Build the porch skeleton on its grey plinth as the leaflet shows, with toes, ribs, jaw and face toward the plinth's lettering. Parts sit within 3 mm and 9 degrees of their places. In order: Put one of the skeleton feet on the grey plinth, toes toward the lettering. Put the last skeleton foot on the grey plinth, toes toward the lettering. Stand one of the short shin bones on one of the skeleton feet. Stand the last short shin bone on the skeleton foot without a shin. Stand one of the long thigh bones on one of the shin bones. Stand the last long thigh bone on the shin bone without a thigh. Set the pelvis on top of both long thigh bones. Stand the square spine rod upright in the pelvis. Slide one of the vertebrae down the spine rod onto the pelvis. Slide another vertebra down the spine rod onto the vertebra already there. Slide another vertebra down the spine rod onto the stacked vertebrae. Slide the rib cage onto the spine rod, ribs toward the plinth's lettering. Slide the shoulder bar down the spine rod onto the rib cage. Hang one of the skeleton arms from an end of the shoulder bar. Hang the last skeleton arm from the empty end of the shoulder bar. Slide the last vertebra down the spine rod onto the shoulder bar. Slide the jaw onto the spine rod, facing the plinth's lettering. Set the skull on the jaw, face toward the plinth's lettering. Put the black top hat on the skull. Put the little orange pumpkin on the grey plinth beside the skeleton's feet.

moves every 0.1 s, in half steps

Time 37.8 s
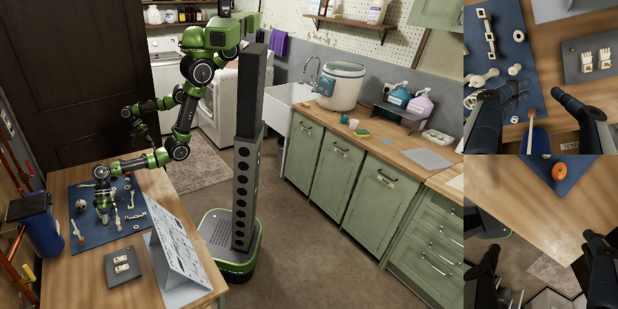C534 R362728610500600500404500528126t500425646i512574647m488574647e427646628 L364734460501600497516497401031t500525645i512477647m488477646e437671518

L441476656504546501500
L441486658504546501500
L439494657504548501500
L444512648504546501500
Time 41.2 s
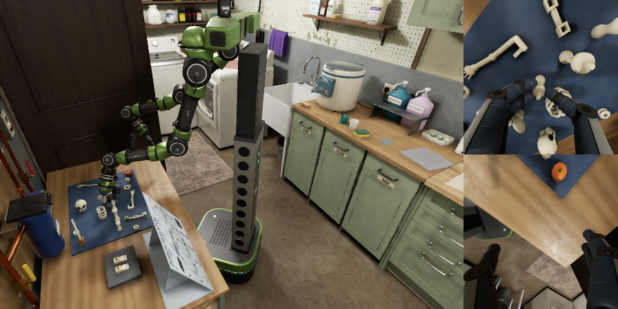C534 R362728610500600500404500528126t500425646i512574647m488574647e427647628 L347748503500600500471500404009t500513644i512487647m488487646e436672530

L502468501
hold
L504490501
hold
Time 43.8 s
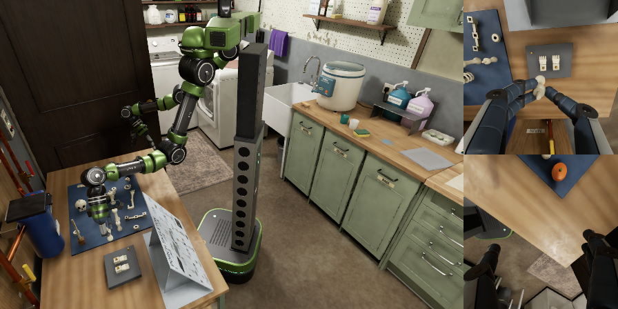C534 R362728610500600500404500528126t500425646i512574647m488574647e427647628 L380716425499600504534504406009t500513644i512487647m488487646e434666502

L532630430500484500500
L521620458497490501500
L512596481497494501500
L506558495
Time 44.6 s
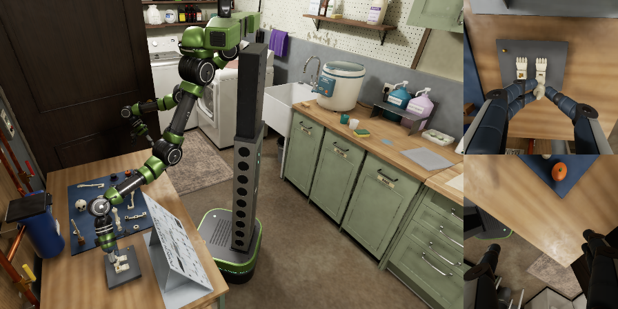C534 R362728610500600500404500528126t500425646i512574647m488574647e427647628 L384740415499600503542504409009t500513644i512487647m488487646e432662494

hold
L501500503t500487495
L502504501501500498500
L504508501
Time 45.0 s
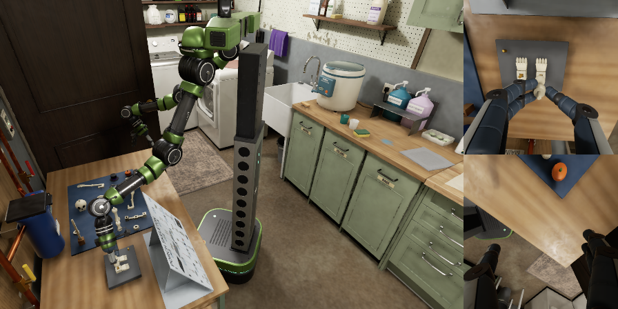C534 R362728610500600500404500528126t500425646i512574647m488574647e427647628 L384740415499600503542503409010t500514645i512487647m488487646e432662494

L504508501
L504508501
L502506501
L501506503
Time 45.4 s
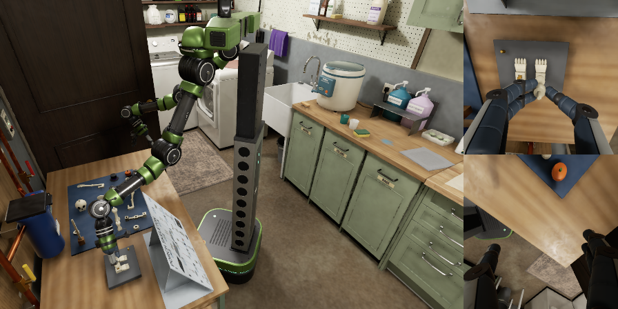C534 R362728610500600500404500528126t500425646i512574647m488574647e427647628 L384742415500600504542503409010t500514645i512487647m488487646e431661493

L501506503
L501508503
L502510501
L504512501
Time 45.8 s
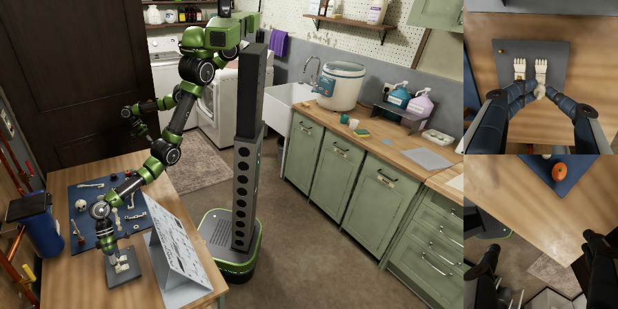C534 R362728610500600500404500528126t500425646i512574647m488574647e427647628 L384744415500600504542503409010t500514645i512487647m488487646e430661493

L504512501
L503510503
hold
Lt500485494i500516493m500514494
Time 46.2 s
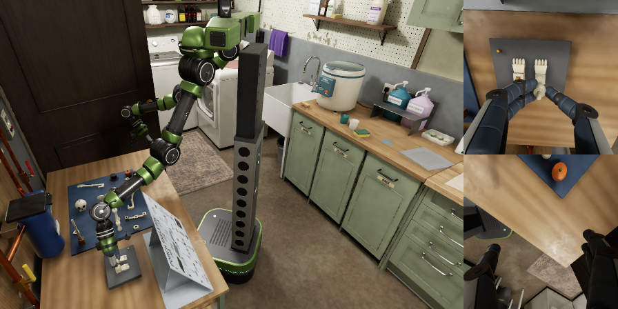C534 R362728610500600500404500528126t500425646i512574647m488574647e427646628 L384745415500600503542503409010t500514645i512487647m488487646e430660492

Lt500482492i500518492m500516493
Lt500480491i500520491m500517492
hold
L502498501t500481491
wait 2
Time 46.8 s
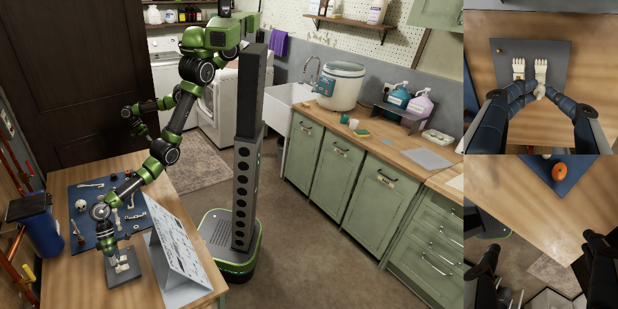C534 R362728610500600500404500528126t500425646i512574647m488574647e427646628 L384745415500600504542503409009t500514645i512487646m488487646e430660492

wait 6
Lt500490496i500510496m500509496
Lt500501500i500501500m500501500
Lt500502500i500499500m500499500
Lt500502500i500497500m500497500
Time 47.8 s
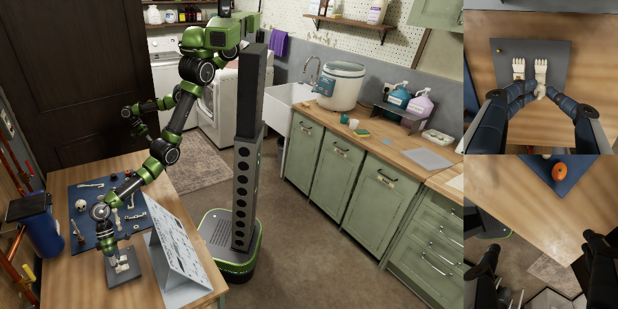C534 R362728610500600500404500528126t500425646i512574647m488574647e427646628 L384745415500600504542503409012t500516645i512486647m488486646e430660492

Lt500503500i500496500m500496500
hold
Li500497500m500497500
Lt500502500i500497500
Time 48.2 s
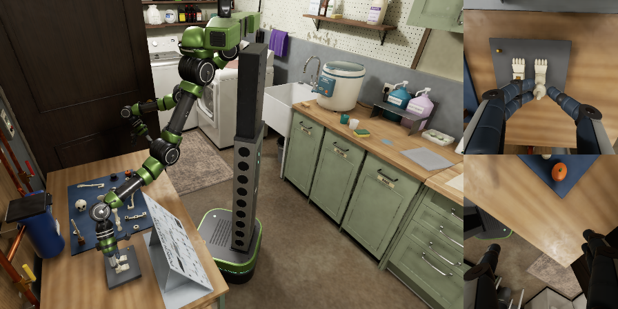C534 R362728610500600500404500528126t500425646i512574647m488574647e427646628 L384745415500600504542503409019t500519645i512482647m488482646e430660492

R498496508499502502500t500508500i500492500m500492500 L503490503i500498500
R485494514501506504500t500512500i500488500m500488500 L503480503
R469492539503516511500t500511500i500489500m500489500 L498452499503498503500t500509501i500492500m500491501
R453490571504526520500t500510499i500490499m500490499 L488414492507494511500i500491500
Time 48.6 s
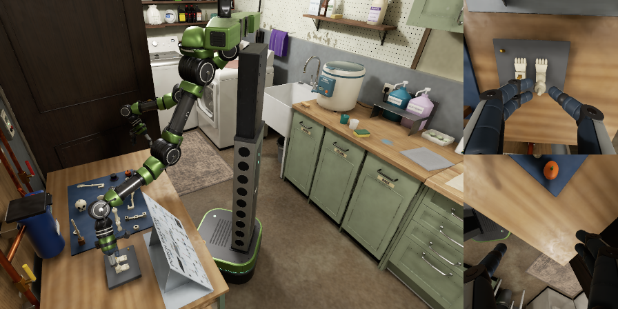C534 R359727614497600501406496533108t500437646i512562647m488562647e427646629 L383741415499600504542505410028t500523645i512478647m488478646e430661493

R447486609506536527500t500511500i500489500m500489500 L472380483516488522500
R453482638509542532500t500511500i500489500m500489500 L456360474525480533500t500504500i500496500m500496500
R470480656511546533500t500512500i500488500m500488500 L441350467533476542500
R493476665513546533500t500511500i500489500m500489500 L433348460538472545500
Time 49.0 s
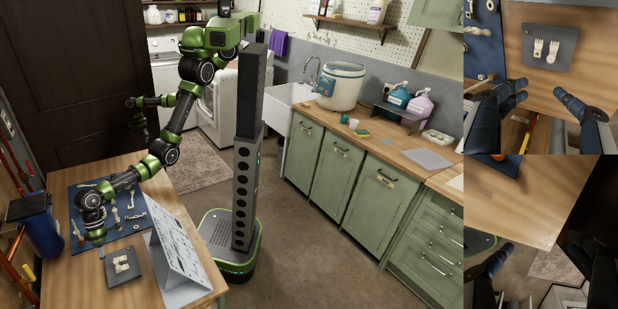C534 R351725636481598509418479554082t500450646i512549647m488549647e431651639 L375719411479596517550525417039t500529646i512472647m488473647e430658487

R514472665515544532500t500511500i500489500m500489500 L431350460540472548500
R533470665518544531500t500511500i500488500m500488500 L433358460540472548500
R551468660518542529500t500512500i500488500m500488500 L446378466534476540500
R567468655520542525500t500504500i500498500m500498500 L459406477526482531500
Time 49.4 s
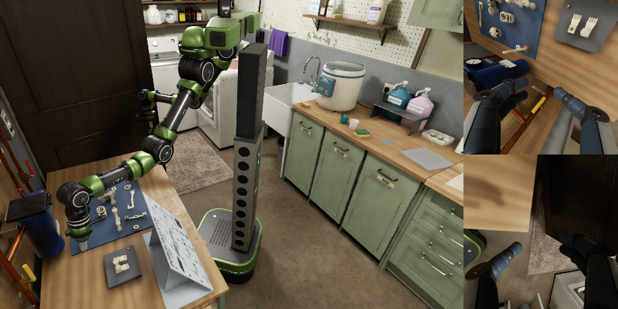C534 R355720664468592524439461569056t500463646i512536647m488536647e446662647 L363697405453583530551554433040t500529646i512472647m488472647e427646474

R582466649520540523500t500509498i500493499m500493499 L475440486517490520500
R592464642521538521500t500503500i500496500m500496500 L489468495
R603462634519538520500t500508499i500493499m500493499
R612462627519536519500t500519495i500485497m500485497
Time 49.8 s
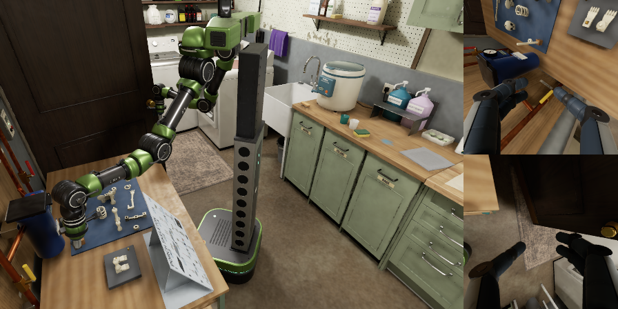C534 R370714688465584541461447575045t500469645i512531646m488531646e462670650 L361691404447578533550560438040t500529646i512472647m488472647e427642470

R618462620520536517500t500505499i500496499m500496499
R624460614522534515500t500496501i500502501m500502501
R628458607523534513500
R634458602521534513500
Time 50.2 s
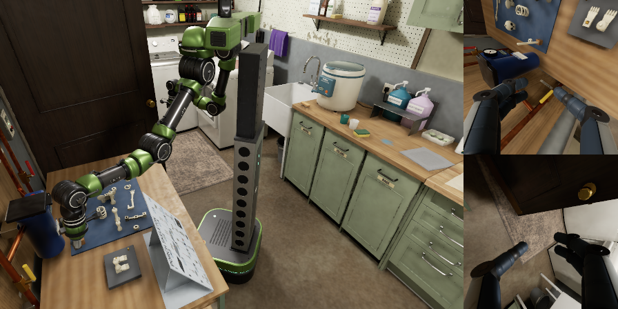C534 R390707707467575557481436574043t500470645i512530647m488530647e477674648 L361691404447578533550561438040t500529646i512472647m488472647e427641470

R638458595522534511500
R642458590522532511500
R644456584522532509500
R648454577522532509500
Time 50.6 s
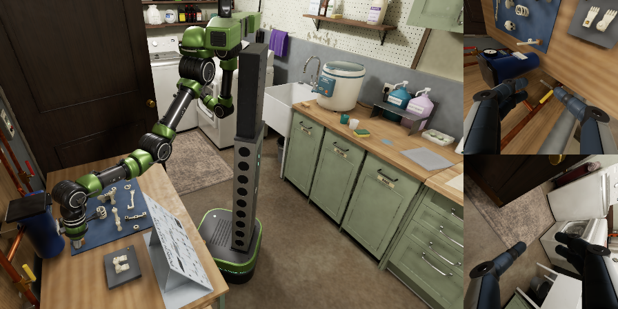C534 R414699722474566570498427568045t500468645i512530647m488530647e490676643 L361691404447578533550561438040t500529646i512472647m488472647e426641470

R650454571522532509500
R651454566523532507500
R653452562524532505500
R654450558522532505500
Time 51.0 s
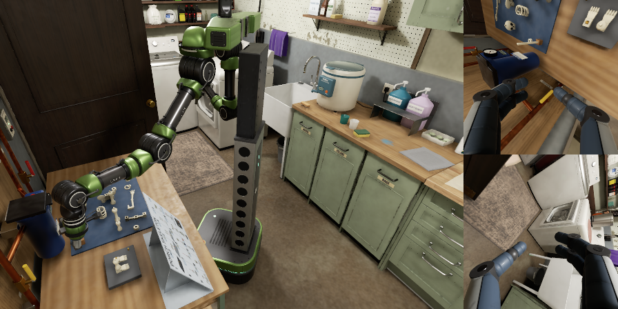C534 R439691733485555582513419557045t500468645i512530647m488530647e499677635 L361691404447578533550561438040t500529646i512472647m488472647e426641470

R655450552522532505500
R657450549522532503500
R654452544522530503500
R647454539523530501500
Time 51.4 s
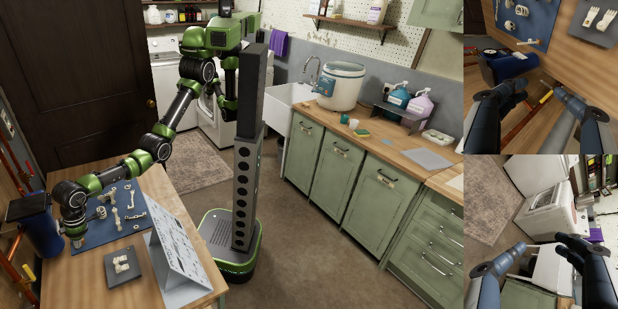C534 R465683741498545589524413544045t500468645i512530647m488530647e501676627 L361691404447578533550561438040t500529646i512472647m488472647e426641470

R626462533518526502500
R594472527513518500500
R559484520508512500500
hold
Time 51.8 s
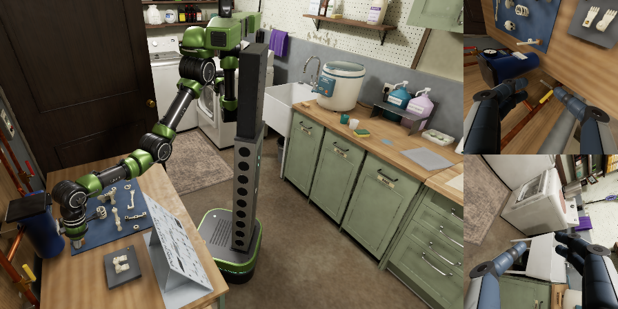C534 R479678745507538592528411535045t500468645i512530647m488530647e500675624 L361691404447578533550561438040t500529646i512472647m488472647e426641470

R513498506
hold
hold
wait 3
R505502504
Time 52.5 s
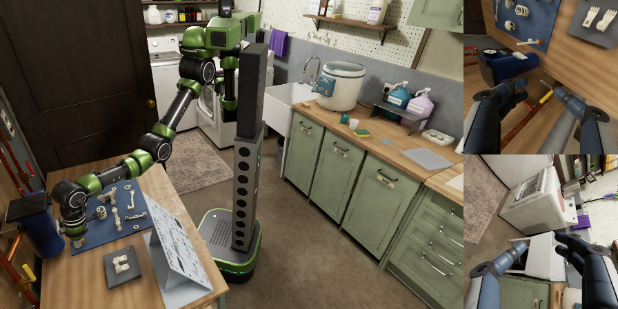C534 R480678745508538592528410534045t500468645i512530647m488530647e499675623 L361691404447578533550560438040t500529646i512472647m488472647e426641470

L503498503
hold
R503500503
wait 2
B500500502
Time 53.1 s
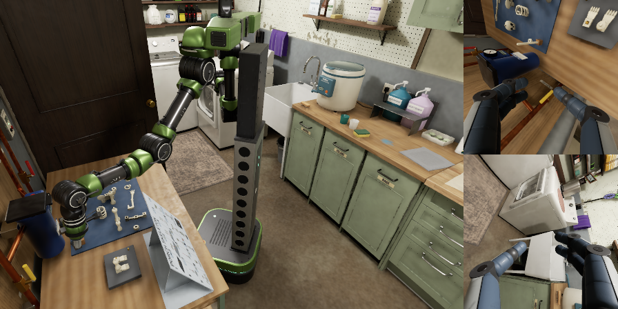C534 R480678746508538592528410534045t500468645i512530647m488530647e499675624 L361691404447578533550560438040t500529646i512472647m488472647e426642470

B500500507
B500500515
B500500523
B500500530
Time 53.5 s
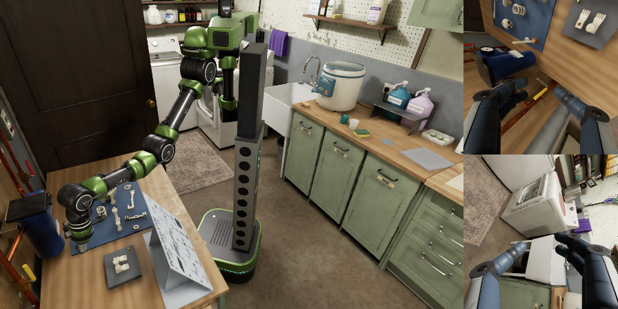C534 R473678745504538592527410535045t500468645i512530647m488530647e497675624 L368691398446578531552560440040t500529646i512472647m488472647e431642467

B500500537
B501500544
B501501551
B500501557
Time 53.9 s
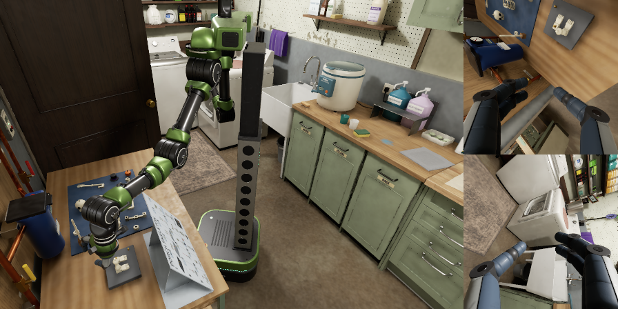C534 R452678740492538592522410539045t500468645i512530647m488530647e491675623 L393691382442578524560560447040t500529646i512472647m488472647e446642459

B500500563
B501500568
B501500572
B500500575
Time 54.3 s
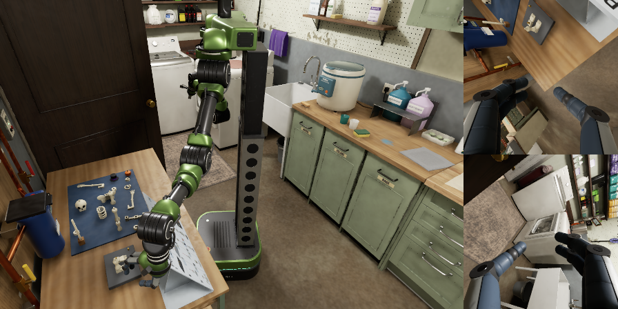C534 R420678727473538589514410542045t500468645i512530647m488530647e483675620 L436691365438578511569561461040t500529646i512472647m488472647e472642451

B500501578
B501501580
B501500582
B500500582
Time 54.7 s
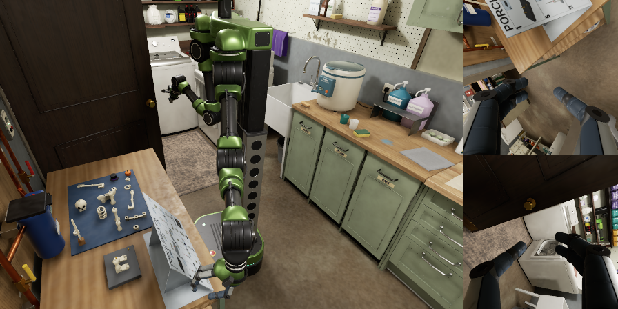C534 R386678703453538580503410544045t500468645i512530647m488530647e473675615 L489691356437578496577561479040t500529646i512472647m488472647e504642448

B500501582
B501501581
B501500580
B500500578
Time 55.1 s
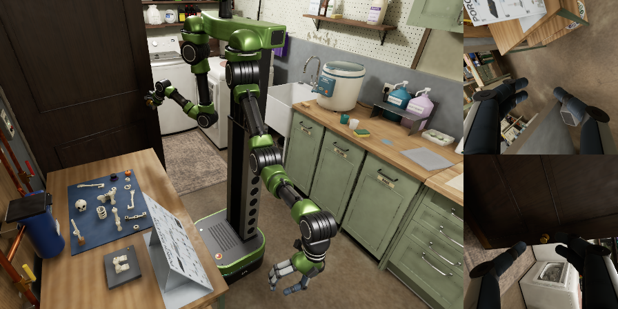C534 R359678671435538566492410544045t500468645i512530647m488530647e465675607 L545691360440578481580561498040t500529646i512472647m488472647e536642453

B500500574
B501500570
B501500566
B500501561
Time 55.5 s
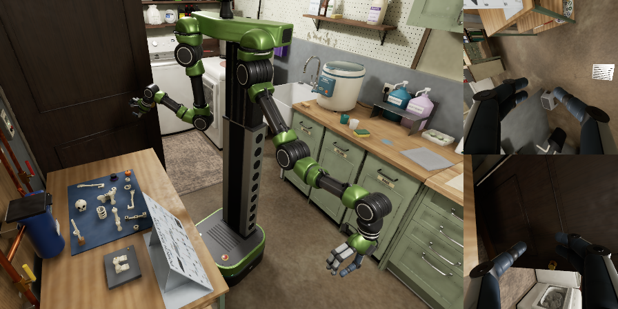C534 R343678639422538550483410541045t500468645i512530647m488530647e459675599 L591691375446578468578561515040t500529646i512472647m488472647e562642464

B500501555
B501500549
B501500543
B500500536
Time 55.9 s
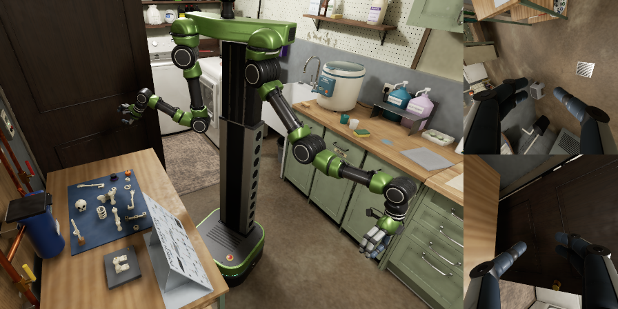C534 R336678614415538537477410538045t500468645i512530647m488530647e457675593 L621691392451578460575561527040t500529646i512472647m488472647e579642475

B500500528
B500500520
B500500513
hold
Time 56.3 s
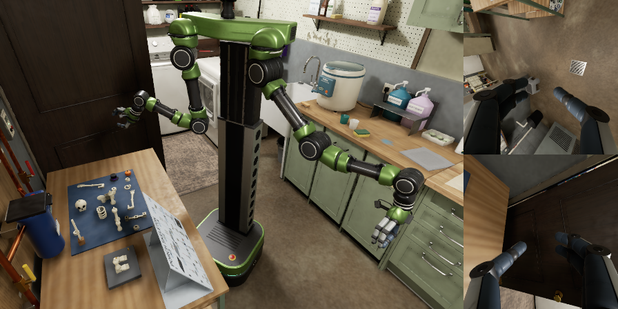C534 R333678603413538532474410536045t500468645i512530647m488530647e456675590 L634691400454578457573561532040t500529646i512472647m488472647e586642481

hold
hold
hold
hold
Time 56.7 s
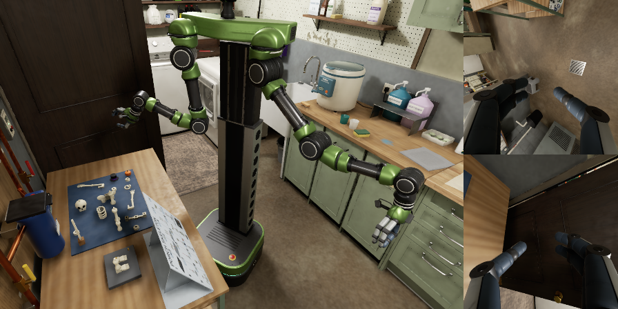C534 R333678603413538531474410536045t500468645i512530647m488530647e456675590 L634691400454578457573560532040t500529646i512472647m488472647e586642481

hold
hold
R500506504 L500504504
R498516504e500516500 L498514504e500514500
R498530504e500530500 L498526504e500530500
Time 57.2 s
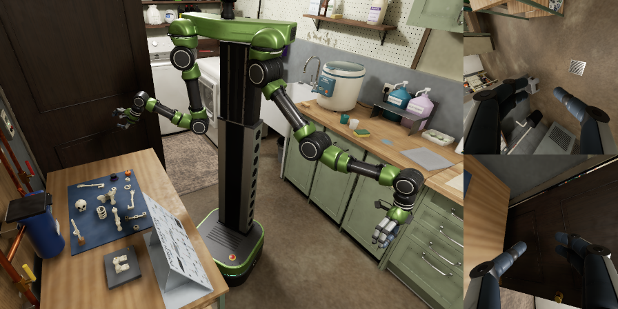C534 R333679603413538531474410536045t500468645i512530647m488530647e456676590 L634693400454578457573560532040t500529646i512472647m488472647e586642481

R500544502e500544500 L498540502e500544500
R500554502e502550500 L500550502e500550498
R500566502e506552500 L500562502e500552500
R500564502e506554500 L500562504e500554500
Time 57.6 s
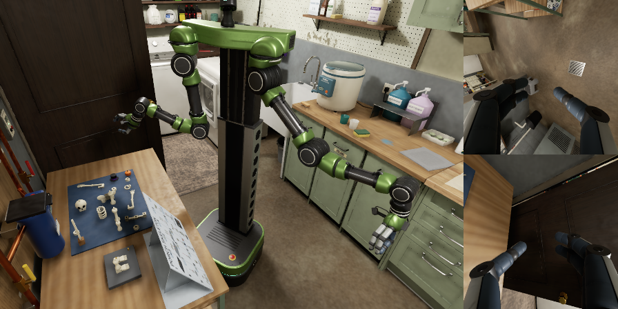C534 R333689603413538531474410536045t500468645i512530647m488530647e457683590 L634702400454578457573560532040t500529646i512472647m488472647e586650481

R500560504e502554500 L500556504e500554500
R500554504e500554500 L500552504e500554500
R498556504e500554500 L498552502e500554500
R498552502e500554500 L498550502e500552500
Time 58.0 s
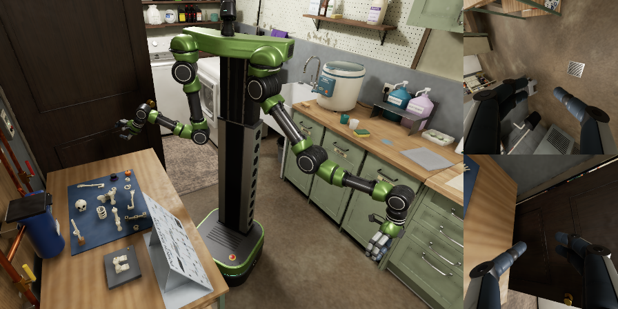C534 R333698603413538531474410536045t500468645i512530647m488530647e457692590 L634711400454578457573561532040t500529646i512472647m488472647e586659481

R498554502e500554500 L498552502e500552500
R500554502e502554500 L500552502e500552500
R500554504e500554500 L500550504e502554500
R500554504e500554500 L500550504e502554500
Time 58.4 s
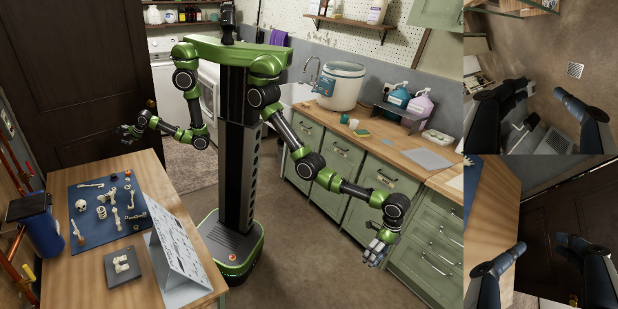C534 R333707603413538531474410536045t500468645i512530647m488530647e457701590 L634720400454578457573560532040t500529646i512472647m488472647e586668481

R500554504e500554500 L500550504e500554500
R500554502e500554500 L500550502e500552500
R500554502e500554500 L500552502e500552500
R500554502e500554500 L500552502e500552500
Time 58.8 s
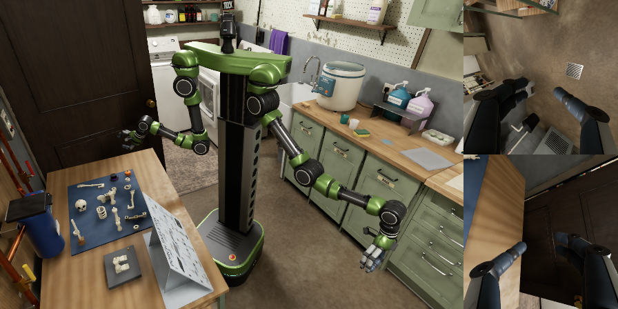C534 R333716603413538531474410536045t500468645i512530647m488530647e457710590 L634729400454578457573560532040t500529646i512472647m488472647e586677481

R500554502e500554500 L498552502e500554500
R498554502e500554500 L498550502e500554500
R498552504e500554500 L498548502e500554500
R498546504e496554500 L500542504e500552500
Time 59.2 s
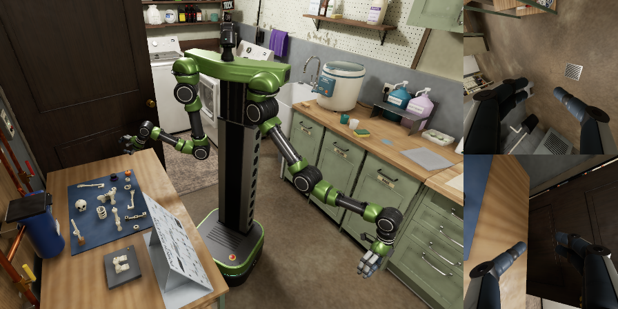C534 R333725603413538531474410536045t500468645i512530647m488530647e457719590 L634738400454578457573560532040t500529646i512472647m488472647e586686481

R500534504e494548500 L500532504e502544500
R500520502
hold
hold
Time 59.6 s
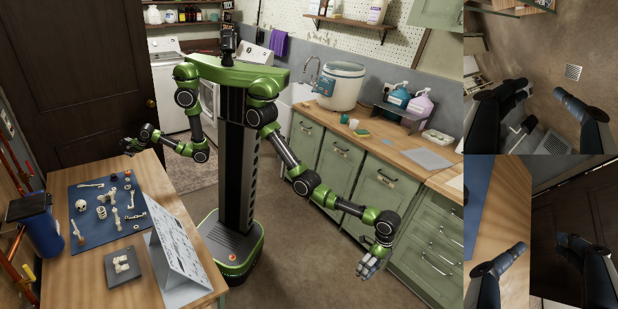C534 R333728603413538531474410536045t500468645i512530647m488530647e456725590 L634741400454578457573560532040t500529646i512472647m488472647e586692481

hold
E498504
E492517
E485531
E484533
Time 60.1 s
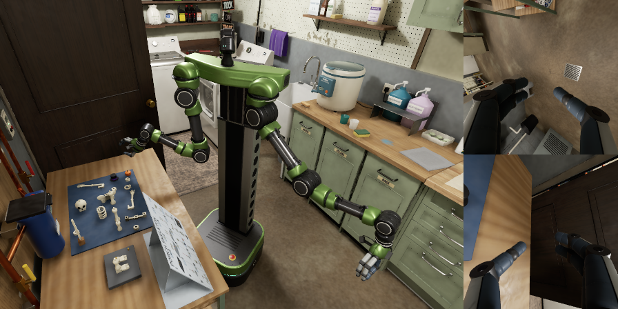C534 R333728603413538531474410536045t500468645i512530647m488530647e456725590 L634741400454578457573560532040t500529646i512472647m488472647e586692481

hold
hold
hold
hold
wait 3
